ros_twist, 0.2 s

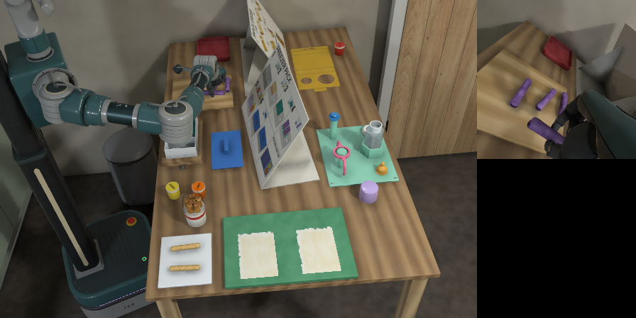R 568 12 884, 3 4 -100, 49 87 5, 6, tips 15 31 124, 16 60 125, 7 44 66, -10 41 59, -21 41 53. Base. Camera 161 -1414 1995, 22 67 -71, 92 -39 -8

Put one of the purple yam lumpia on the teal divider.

twist: {linear: {x: -0.204, y: -0.101, z: 0.064}, angular: {x: 0.48, y: -0.22, z: 0.24}}
gripper: {position: 0.000}
thumb: {thumb_x: 0.000, thumb_y: 0.000, thumb_z: 0.000}
index: {index_x: 0.000, index_y: 0.000, index_z: 0.000}
middle: {middle_x: 0.000, middle_y: 0.005, middle_z: -0.007}
ring: {ring_x: -0.005, ring_y: 0.003, ring_z: -0.004}
little: {little_x: 0.000, little_y: 0.000, little_z: 0.000}
cmd_vel: {linear: {x: 0.000, y: 0.000}, angular: {z: 0.00}}
